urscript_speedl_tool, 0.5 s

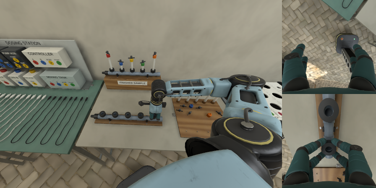R 78 518 306, 0 100 0, 4 0 100, 11, tips 19 -14 129, 19 13 130, -19 14 130, -19 -15 130. L -462 321 -24, 0 100 0, 87 0 49, 112, tips 19 66 131, 19 -66 131, -19 -66 131, -19 66 131. Base. Head -29 47. Camera 1389, 0 73 68, 100 0 0

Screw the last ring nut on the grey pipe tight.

speedl(in_tool([0.001, 0.000, 0.001, 0.00, 0.00, 2.23]), a=5) # right
rq_move(255) # right
set_thumb([0.000, 0.000, 0.000]) # right
set_index([0.000, 0.000, 0.000]) # right
set_middle([0.000, 0.000, 0.000]) # right
set_ring([0.000, 0.000, 0.000]) # right
speedl(in_tool([0.000, 0.000, 0.000, 0.00, 0.00, 0.00]), a=5) # left
rq_move(0) # left
set_thumb([0.000, 0.000, 0.000]) # left
set_index([0.000, 0.000, 0.000]) # left
set_middle([0.000, 0.000, 0.000]) # left
set_ring([0.000, 0.000, 0.000]) # left
set_base([0.000, 0.000, 0.000])
set_head([0.00, 0.00])
